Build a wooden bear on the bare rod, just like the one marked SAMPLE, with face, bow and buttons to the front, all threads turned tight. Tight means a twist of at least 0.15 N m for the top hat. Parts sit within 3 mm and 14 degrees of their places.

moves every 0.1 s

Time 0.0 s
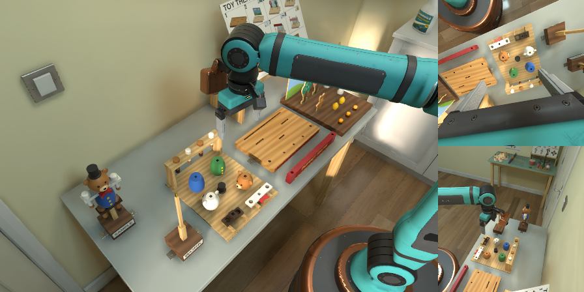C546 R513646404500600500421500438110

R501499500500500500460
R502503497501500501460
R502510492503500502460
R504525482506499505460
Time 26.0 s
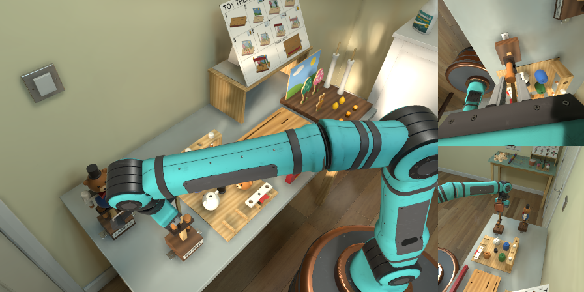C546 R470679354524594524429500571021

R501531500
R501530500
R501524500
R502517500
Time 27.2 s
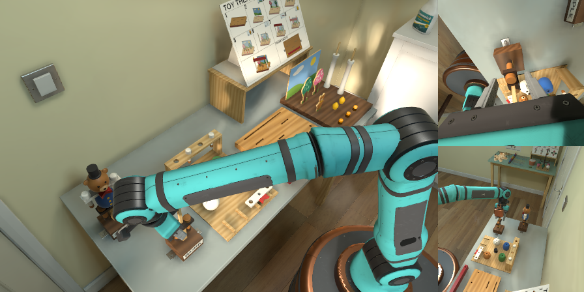C546 R470693354524594524429500571062

R502498500500500500519
hold
hold
R501499500
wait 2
R499488498501499500500
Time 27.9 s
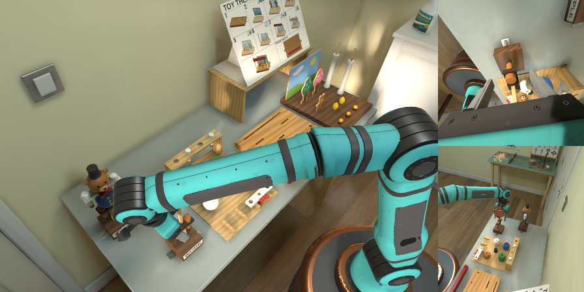C546 R470693354524594524429500571075

R497475498501497500500
R497454502503489498500
R500439511504480497500
R510434529505469497500
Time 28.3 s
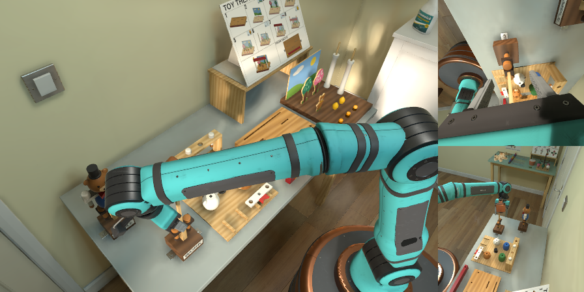C546 R469678356523593530420500560075

R521441547505462498500
R530464562505458498500
R534490566507456498500
R531523562509458499500
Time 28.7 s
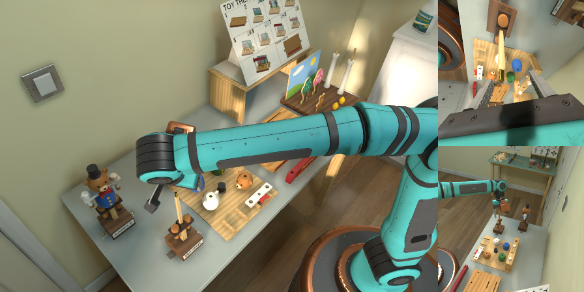C546 R476667372510591541403500523075

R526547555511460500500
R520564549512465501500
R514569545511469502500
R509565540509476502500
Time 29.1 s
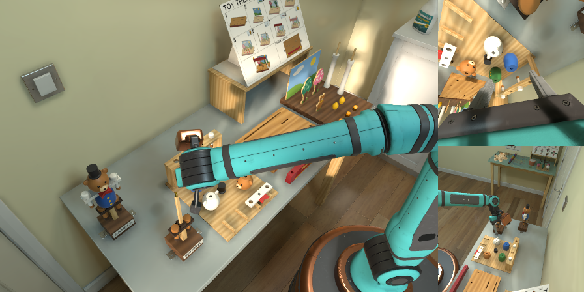C546 R483685390490585552402500482075

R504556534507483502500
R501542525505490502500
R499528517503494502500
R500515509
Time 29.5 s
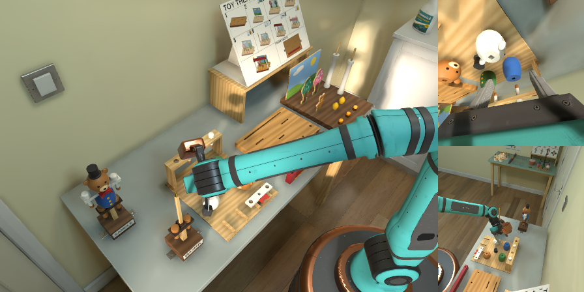C546 R483702400480581555406500466075

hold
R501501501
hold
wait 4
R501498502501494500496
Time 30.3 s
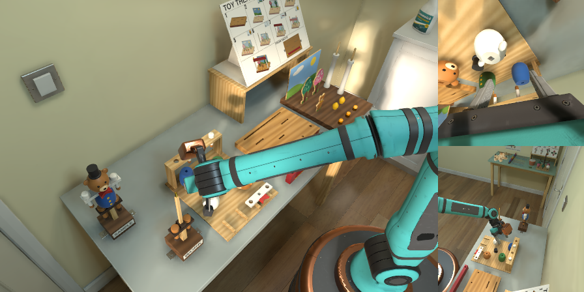C546 R483703400479581555406500465075

R500496506501486501500
R499494512502473502500
R498493516503463503500
R496496518504460503500
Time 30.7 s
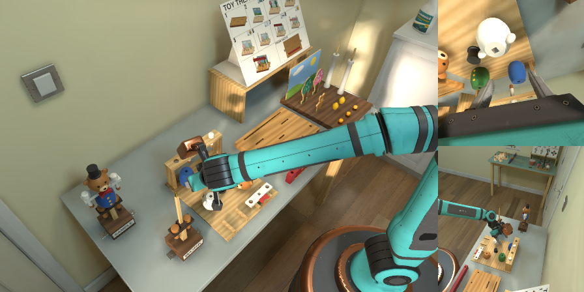C546 R482702403466580550417500444071

R494500517504463503500
R493503514503472503500
R494505511502482503500
R496502507501490502500
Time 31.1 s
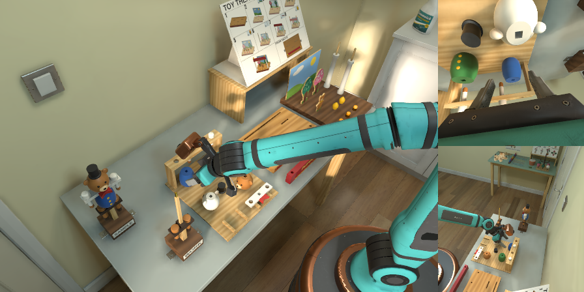C546 R480703408448577537442500418071

R499501503500496501500
hold
hold
hold
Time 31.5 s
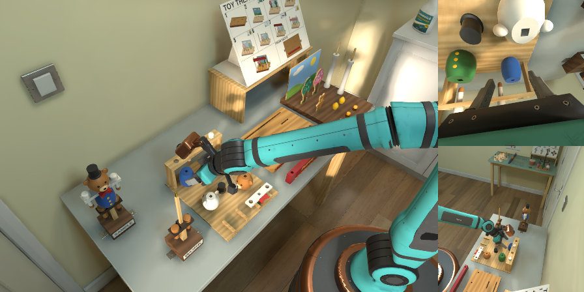C546 R480703409446577535445500416071

R497505503
R492512506
R486521510
R482526512
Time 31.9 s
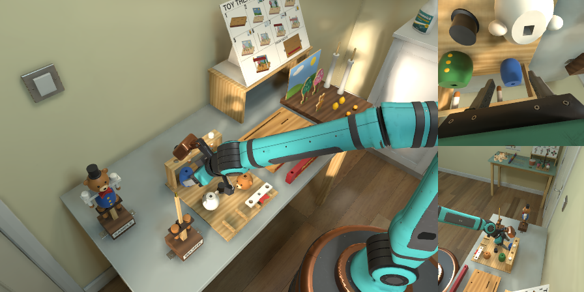C546 R477707411446577535445500417071

R482525512
R485521510
R489515508
R493510505
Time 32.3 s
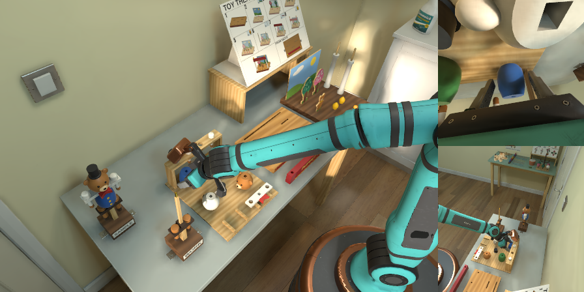C546 R471715414446577535445500417071

R496505503
hold
hold
R501499500
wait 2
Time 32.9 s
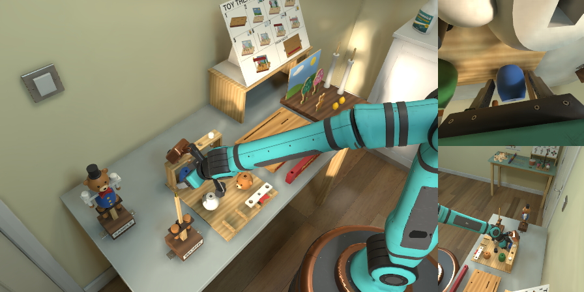C546 R470716415446577535445500417071

R501498500500500500460
R501498500500500500460
R501498500500500500460
R501499500500500500490
R501499500500500500490
R501498500500500501490
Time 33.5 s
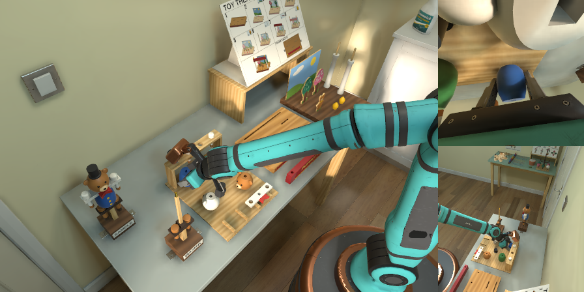C546 R470716415446577535445500417054

hold
hold
R501498499500500500500
hold
hold
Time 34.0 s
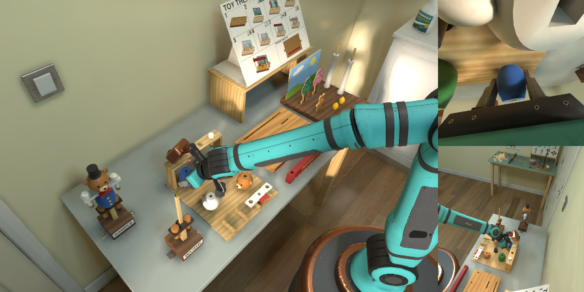C546 R470716415446577535445500417054

hold
R503490498500499500500
R506480494500497500500
R514467479500490500500
